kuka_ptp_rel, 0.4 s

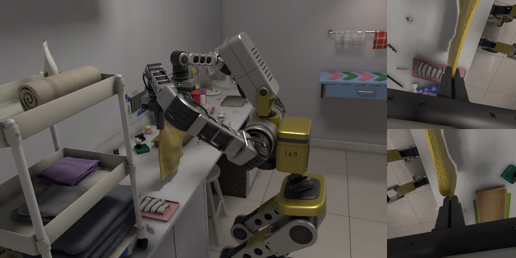R joints 132 18 -99 81 128 -101 -26, 408 -54 1040, 1 0 -100, 100 -1 1, 2. L joints 139 37 -110 91 129 -98 -38, 409 166 1033, 2 -4 -100, -100 -1 -2, 3. Torso joints 236. Base. Camera -159 1219 1492, 35 -86 -37, -93 -36 -6

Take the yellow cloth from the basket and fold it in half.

R: PTP_REL {A1 -0.04, A2 -0.03, A3 0.20, A4 0.48, A5 0.17, A6 0.26, A7 0.55}
R: GRIP(0.0)
L: PTP_REL {A1 1.09, A2 -1.30, A3 -1.16, A4 -1.20, A5 0.72, A6 -1.46, A7 -1.84}
L: GRIP(0.3)
